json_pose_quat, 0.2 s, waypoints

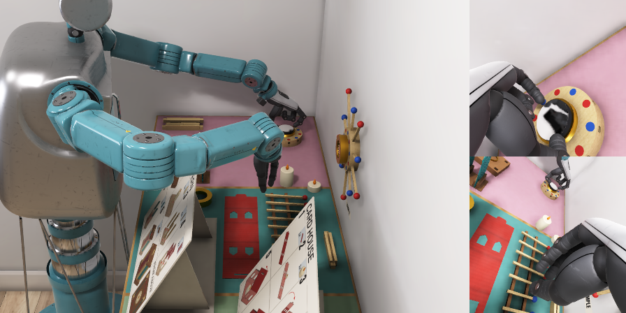R 491 -269 191, -1 0 -100, 45 89 0, 12, tips 15 33 125, 21 60 125, 4 60 125. L 673 249 37, 0 0 -100, -100 -9 0, 32, tips 16 -15 107, 16 -79 108, 6 -45 64. Base. Camera 191 -1539 1067, 15 84 -52, 99 -17 1
{"right": {"position": [0.491, -0.269, 0.191], "rotation": [0.003, -0.233, -0.972, 0.001], "gripper": 0.012, "thumb": [0.015, 0.033, 0.125], "index": [0.021, 0.060, 0.125], "middle": [0.004, 0.060, 0.125]}, "left": {"position": [0.673, 0.249, 0.037], "rotation": [0.000, -0.737, 0.676, -0.002], "gripper": 0.032, "thumb": [0.016, -0.015, 0.107], "index": [0.016, -0.079, 0.108], "middle": [0.006, -0.045, 0.064]}, "base": [0.000, 0.000, 0.000]}

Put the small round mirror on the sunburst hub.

{"left": {"position": [0.662, 0.233, 0.054], "rotation": [0.000, -0.725, 0.689, -0.002], "gripper": 0.035, "thumb": [0.015, -0.012, 0.109], "index": [0.016, -0.080, 0.111], "middle": [0.006, -0.044, 0.066]}}
